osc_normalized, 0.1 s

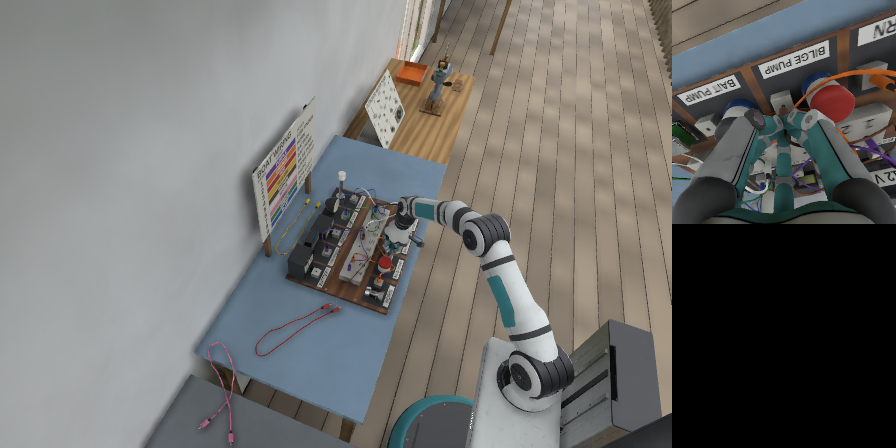R 546 -464 884, 12 4 -99, 94 32 13, 0, tips 0 -6 143, 7 -3 143, 7 5 144, -5 7 145, -7 -2 144. Base. Camera 417 582 2196, 22 -62 -76, -93 -38 4

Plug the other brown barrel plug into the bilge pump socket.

[0.004, 0.001, -0.013, 0.000, 0.000, 0.000, 0.54, 0.000, 0.000, 0.000, 0.000, 0.000, 0.000, 0.000, 0.000, 0.000, 0.000, 0.000, 0.000, 0.000, 0.000, 0.000, 0.000, 0.000, 0.000]
